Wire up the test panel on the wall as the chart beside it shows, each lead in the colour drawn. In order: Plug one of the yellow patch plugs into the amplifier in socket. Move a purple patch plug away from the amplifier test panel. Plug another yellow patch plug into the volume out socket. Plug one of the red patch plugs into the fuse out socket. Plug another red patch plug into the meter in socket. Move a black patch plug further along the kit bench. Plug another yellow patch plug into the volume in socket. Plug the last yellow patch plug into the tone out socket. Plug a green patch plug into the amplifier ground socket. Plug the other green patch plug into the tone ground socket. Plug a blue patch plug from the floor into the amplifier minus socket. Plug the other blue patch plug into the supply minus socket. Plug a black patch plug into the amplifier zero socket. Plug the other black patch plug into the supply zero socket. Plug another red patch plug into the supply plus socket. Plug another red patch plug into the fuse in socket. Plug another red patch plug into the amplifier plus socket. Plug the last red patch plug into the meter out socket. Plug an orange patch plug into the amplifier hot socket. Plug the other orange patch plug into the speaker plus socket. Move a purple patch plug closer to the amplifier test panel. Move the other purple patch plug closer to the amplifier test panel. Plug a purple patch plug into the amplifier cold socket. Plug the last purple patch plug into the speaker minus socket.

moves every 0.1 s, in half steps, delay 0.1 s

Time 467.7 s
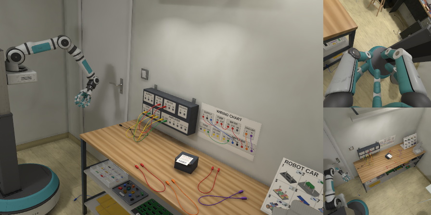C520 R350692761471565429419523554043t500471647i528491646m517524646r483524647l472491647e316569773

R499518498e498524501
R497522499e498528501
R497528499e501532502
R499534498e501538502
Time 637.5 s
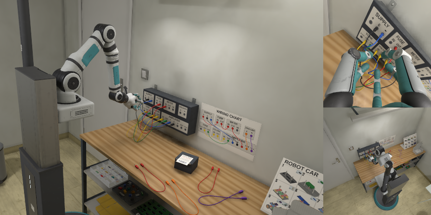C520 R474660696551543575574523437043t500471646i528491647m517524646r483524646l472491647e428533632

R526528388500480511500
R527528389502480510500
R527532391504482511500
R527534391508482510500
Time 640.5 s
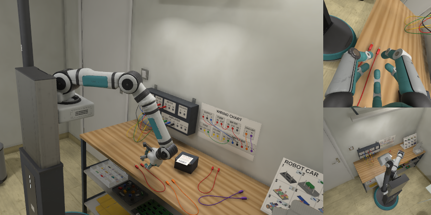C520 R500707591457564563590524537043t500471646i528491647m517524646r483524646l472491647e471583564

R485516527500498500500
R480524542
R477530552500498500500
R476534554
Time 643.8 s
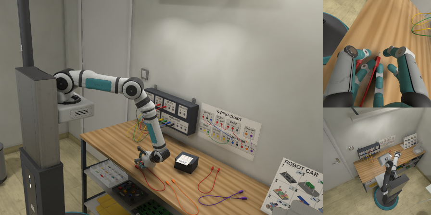C520 R491725610455564562589523539042t500463646i535489647m522530646r499513648l493490646e473593575

Rr498487495l501509498
hold
hold
hold
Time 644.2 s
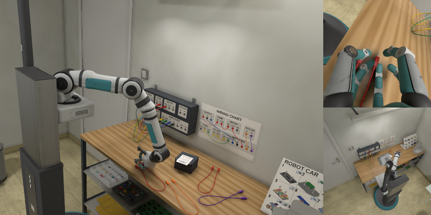C520 R491725610456564562589523539041t500463646i535489647m522530646r499511648l490490647e473593575

R501480504
R505458507
R507438508
R508428510
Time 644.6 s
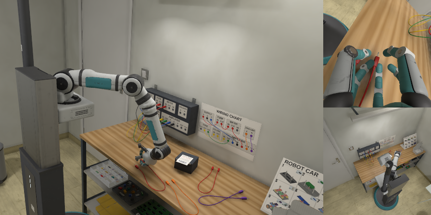C520 R492717611456564562589523539041t500463646i535489647m522530646r499511648l490490647e473586576

R505438509
R503458507
R501478504
hold
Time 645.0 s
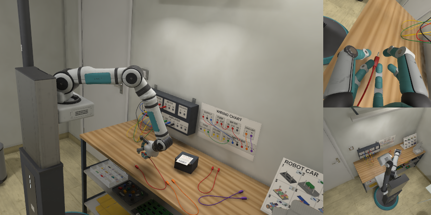C520 R494707613456565562589523539041t500463646i535489647m522530646r499511648l490490647e472578577

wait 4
R497498499
hold
hold
hold
Rr502486491l516512488
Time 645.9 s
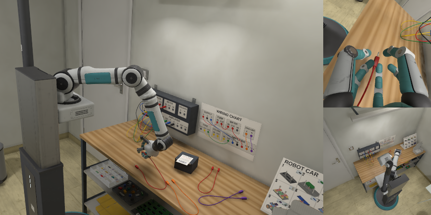C520 R494707613455564562589523539041t500463646i535489647m522530646r499511648l490490647e472578577

Rl517513487
Rr501486492
Rr496487495l509514492
Rl505514494
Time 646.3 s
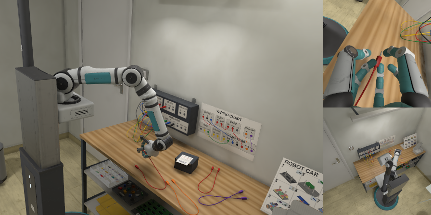C520 R494707613456564562589523539041t500463646i535489647m522530646r503511645l497489643e472578577

Rl505514495
Rr497485495l505513495
hold
hold
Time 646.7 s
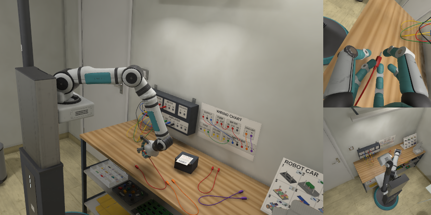C520 R494707613456564562589523539041t500463646i535489647m522530646r502511646l496490643e472578577

R490488514504510500500
R482476532510522503500
R475462548514534503500
R471452560514544503500
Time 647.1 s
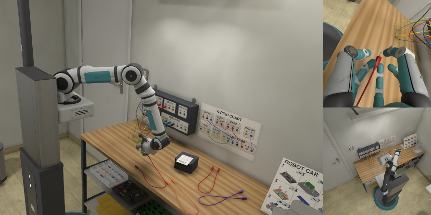C520 R491702619465559573594523526041t500463646i535489647m522530646r502511646l496490644e471572577

R467446570512550504500
R464440575508550503500
R463438578503546501500
R459438579497540499500
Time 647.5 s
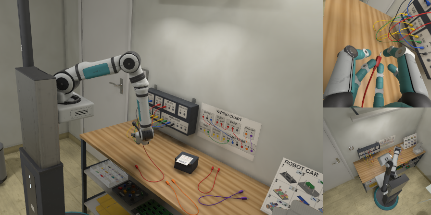C520 R484690636493555583597524492041t500463646i535489647m522530646r502511646l496490644e465556584

R456438581492534497500
R453438580486530492500
R452440578481522488500
R453442573477512483500
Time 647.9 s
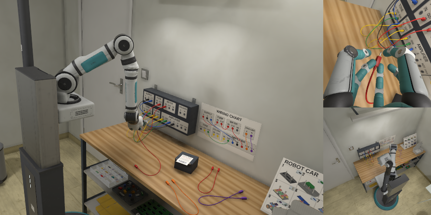C520 R475677654515563576593516468041t500463646i535489647m522530646r502511646l496490644e451537602

R456446570470506482500
R460450564464502484500
R459450560465504487500
R458448559472510494500
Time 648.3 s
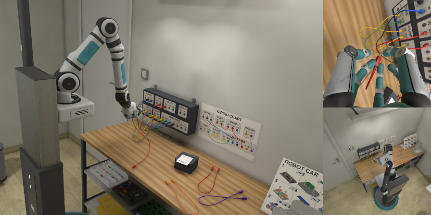C520 R466666668526578557593496464041t500463646i535489647m522530646r502511646l496490643e425520613

R451446563487516499500
R448446571501520502500
R449450579514522503500
R453456586526522501500
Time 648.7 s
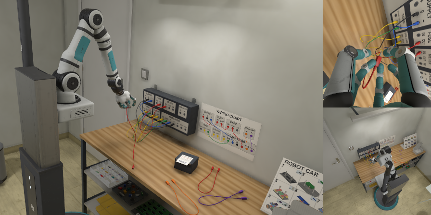C520 R454655685533579552587495451041t500463646i535489647m522530646r502511646l496490643e408514615

R468468591530526495500
R484480594528530494500
R504498595521534499500
R518514594517538506500
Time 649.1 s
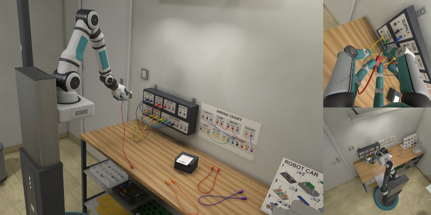C520 R450650706547567557574504433041t500463646i535489647m522530646r502511646l496490643e403518626

R528528590514540514500
R533534586510538520500
R537530576509530518500
R542522565508520514500
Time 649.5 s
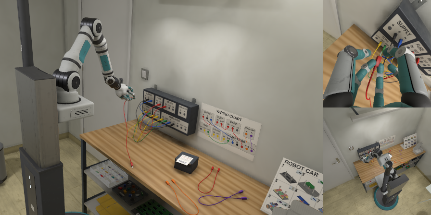C520 R457658726554570548552518416041t500463646i535489647m522530646r502511646l496490644e405530641

R548516554505510509500
R550512547
R546508542
R539504536
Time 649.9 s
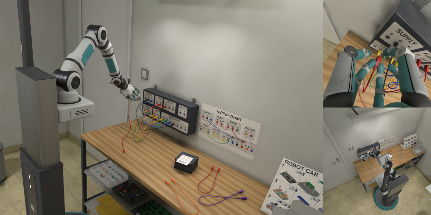C520 R468661738553571547547522414041t500463646i535489647m522530646r502511646l496490643e411538648

R529502525
R520502514
R510498505
R502498499
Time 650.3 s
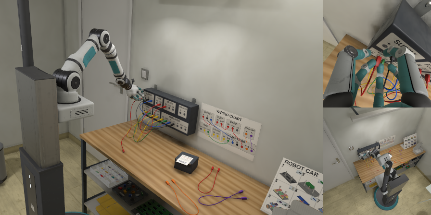C520 R472662743553571547547522414041t500463646i535489647m522530646r502511646l496490643e413542650

hold
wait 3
R500498496
R502496493
hold
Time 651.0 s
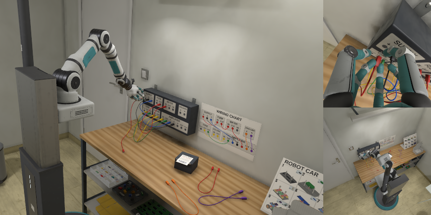C520 R472662743553571547547522415041t500463646i535489647m522530646r502511646l496490643e413542650

hold
hold
Ri490503500m509513500
hold
hold
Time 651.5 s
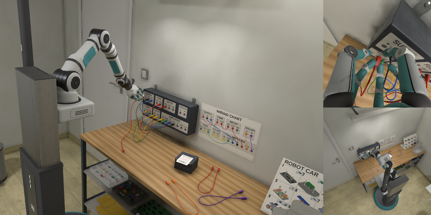C520 R473662742553571547547522415045t500463646i531490647m526535647r502511646l496490643e413542650

hold
hold
hold
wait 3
R505498502500502500500
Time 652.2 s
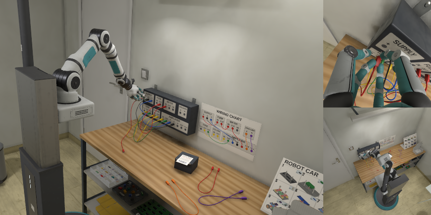C520 R473662742553571547547522415051t500463646i525492647m531543646r502511646l496490643e413542650

R509496507501504502500
R510496509501504502500
R509496507500504500500
R508496503
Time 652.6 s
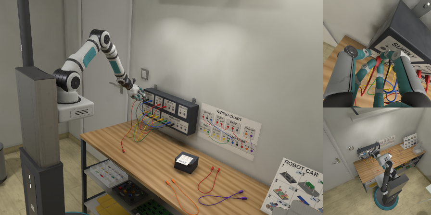C520 R474662744554571546545522413051t500463646i525492647m531543646r502511646l496490643e414544651

R507498502
R506500500
R504502500
R504500500
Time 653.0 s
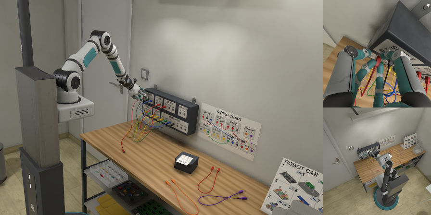C520 R476662746554571545544522413051t500463646i525492647m531543646r502511646l496490643e414545651

R504500499
R504498499
R504496500
hold
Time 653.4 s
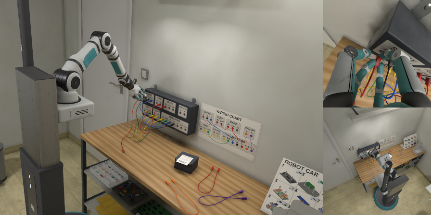C520 R477663746554571545544522413051t500463646i525492647m531543646r502511646l496490643e415545652

hold
hold
R500498496505500496500
R500498496509500490500
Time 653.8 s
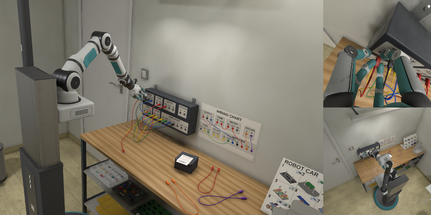C520 R477662746555570546544523413051t500463646i525492647m531543646r502511646l496490644e415546652

R499496496509500490500
R499496496510500492500
R502496499
R503496503501500497500
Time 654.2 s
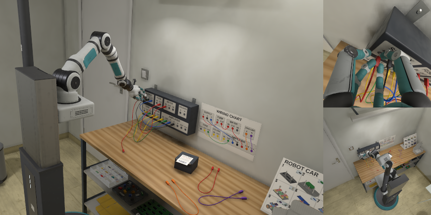C520 R477662747559564550546525415051t500463646i525492647m531543646r502511646l495490644e414546652

R506496504
R506498504
hold
R504496499
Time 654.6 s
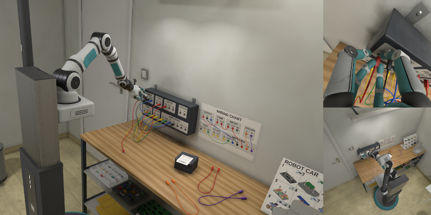C520 R478662748559563550546525415051t500463646i525492647m531543646r502511646l495490644e414547653

hold
hold
R502496499t500510500i496501500m493491500r495503500l494500500
Rt500514500m493490503r494509501l490497500
Rm493490503r494509501l490496500
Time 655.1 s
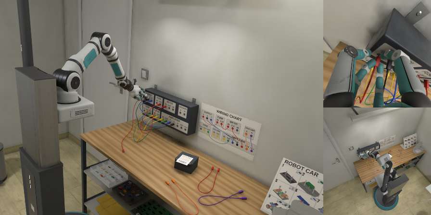C520 R478662748559563550546525415046t500468647i523492647m528539647r501513646l493489644e414547653

Rm493490502r494509500l490496500
Rm492490501r494508499l488496500
Rm490489500r497504499l493498501
Rm489489499l497499501
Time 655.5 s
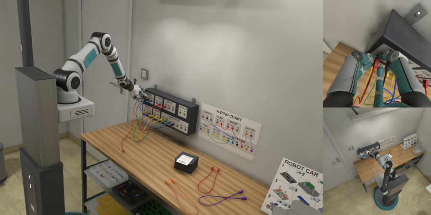C520 R479661747560563550546525415042t500477646i521493647m525532651r494523645l481485643e414547652

Rr500500501
hold
hold
R495498498
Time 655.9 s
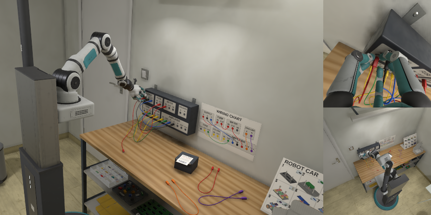C520 R479661747560563550545524414041t500477646i521493647m523531652r493523646l479485644e414547653

R492492497
R492492497
hold
hold
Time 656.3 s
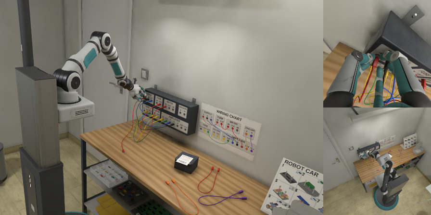C520 R478660747560563550546525414040t500477646i521493647m522530652r493523646l479485644e414545652

hold
hold
Rm492490495r494495500l499508502
Rm485481491
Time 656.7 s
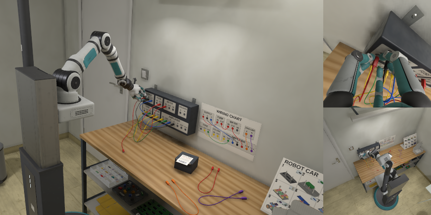C520 R478660747560563550546525415040t500477646i521493647m522530652r493523646l479485644e414545652

Rl500507502
Rm486483493
hold
hold
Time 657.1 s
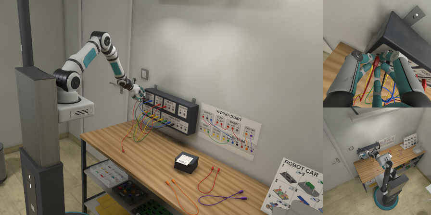C520 R477660747559563550546525415024t500477646i521493647m508512644r487518646l479493647e414545652

hold
hold
hold
R499500492504500494500
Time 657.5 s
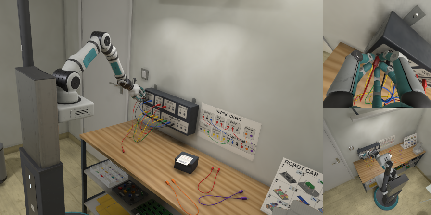C520 R478660747559563550546525415023t500477646i521493647m507511644r487518646l479493647e414545652

R496502491511498489500
R495506493515496484500
R498508494519496478500
R499508496522496474500
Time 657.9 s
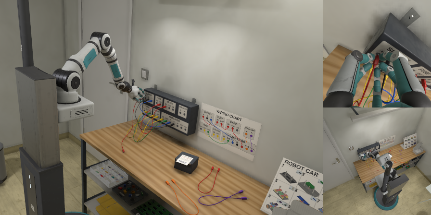C520 R477662746565550558551528419023t500477646i521493647m507511644r487518646l479493647e414548654

R499508498522494474500
R499508496522494474500
R500508494521496475500
R500506496518496478500
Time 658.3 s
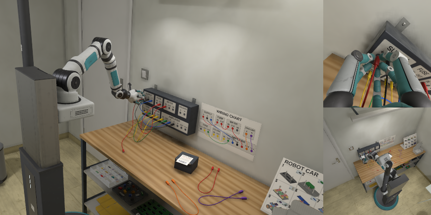C520 R477663746570527567560530426023t500477646i521493647m507511644r487518646l479493647e415557658

R501504497513498484500
R500502496
hold
hold
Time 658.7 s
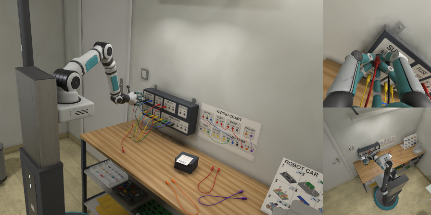C520 R477664746571518569562530428023t500477646i521493647m507511644r487518646l479493647e416562660

hold
Rt500501500i498501500m502502502r501499500l502501500
Rt500505500i495502500m500499502r503496500l505502500
Rm500499502
R501496497502498499500t500505500i495502500m499497501r503496500l505502500
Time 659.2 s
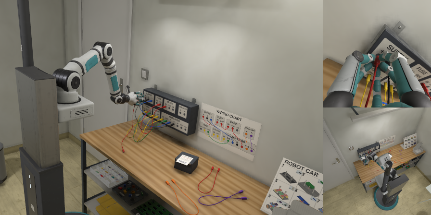C520 R477664746571518569562530428019t500481647i518494647m508511646r489516647l482494647e416562660

Rt500505500i495502500m498496500r503496500l505502500
R501498497500500500500t500505500i495502500m500499500r503496500l505502500
R499498498t500505500i494502500m500501500r503496500l506502500
Rt500500499i494502499r503496500l501500499
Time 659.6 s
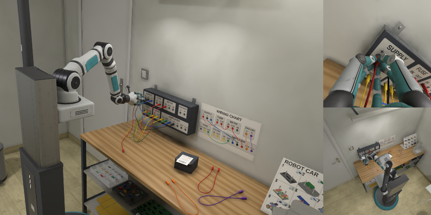C520 R477664746570518569563530428012t500486647i513496648m508511647r491512647l486496648e416562660

Rt500505497i492502495m495492495r504494496l509502495
Rt500517489i476507482m485478482r514480483l525507482
Rt500522486i470509475m481473476r518475476l532509476
Rm483475478l530509477
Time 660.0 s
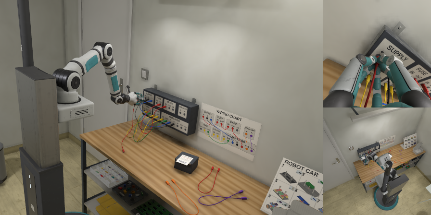C520 R477664747570517569563530428007t500487646i511497646m505509646r493510646l488497646e416562660

Ri471509477r517477479l528509478
Rt500523484i468510473m482473475r519475475l531510474
Rt500526481i465511468m480471470r521472470l535511469
Rt500528478i462511464m479468465r522470466l537511465
hold
